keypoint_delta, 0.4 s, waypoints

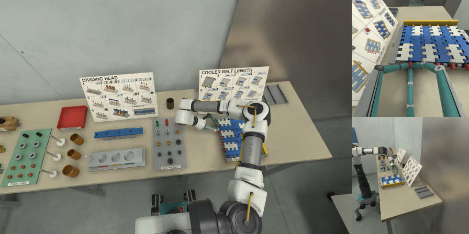R 255 975 484, 75 65 15, -18 41 -90, 7, tips 0 -12 199, 10 5 199, -6 3 198. Base. Head -6 60. Camera 1002, 0 87 49, 100 0 0

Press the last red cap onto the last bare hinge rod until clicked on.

R508501496495504503499498515t500506498i494494498m504498499
